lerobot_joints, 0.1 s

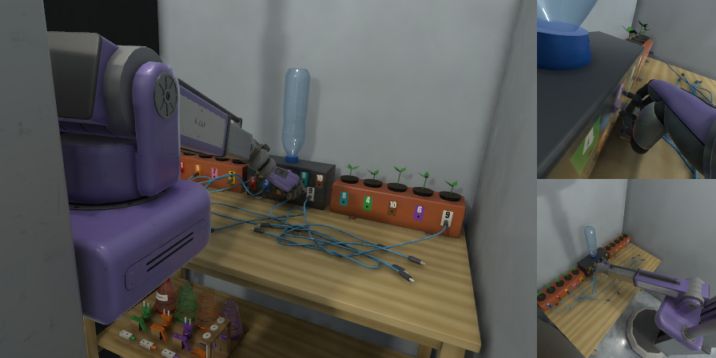R joints -8 72 200 -51 -65 127, 784 -38 32, 42 -9 -90, -2 -100 9, 0, tips 15 39 104, 19 58 103, 7 33 70, -8 28 63, -17 31 56. Torso joints 705. Base. Camera -305 -371 444, 89 35 -30, 38 -92 5
{"j1.pos": -8.0, "j2.pos": 72.0, "j3.pos": 199.6, "j4.pos": -51.5, "j5.pos": -65.1, "j6.pos": 126.7, "grip.pos": 0, "thumb_x.pos": 14.8, "thumb_y.pos": 38.6, "thumb_z.pos": 103.7, "index_x.pos": 19.0, "index_y.pos": 58.0, "index_z.pos": 103.1, "middle_x.pos": 6.9, "middle_y.pos": 32.5, "middle_z.pos": 69.6, "ring_x.pos": -8.1, "ring_y.pos": 28.5, "ring_z.pos": 63.3, "little_x.pos": -17.3, "little_y.pos": 31.1, "little_z.pos": 55.8, "t1.pos": 705.5, "forward.pos": 0.0, "left.pos": 0.0, "turn_left.pos": 0.0}

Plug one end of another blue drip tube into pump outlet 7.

{"j1.pos": -7.9, "j2.pos": 72.3, "j3.pos": 212.7, "j4.pos": -51.3, "j5.pos": -65.0, "j6.pos": 126.1, "grip.pos": 0, "thumb_x.pos": 21.8, "thumb_y.pos": 62.4, "thumb_z.pos": 83.9, "index_x.pos": 25.0, "index_y.pos": 35.8, "index_z.pos": 85.0, "middle_x.pos": 6.9, "middle_y.pos": 32.8, "middle_z.pos": 69.3, "ring_x.pos": -7.8, "ring_y.pos": 28.6, "ring_z.pos": 62.5, "little_x.pos": -16.7, "little_y.pos": 31.1, "little_z.pos": 56.8, "t1.pos": 705.4, "forward.pos": 0.2, "left.pos": 0.1, "turn_left.pos": 0.0}
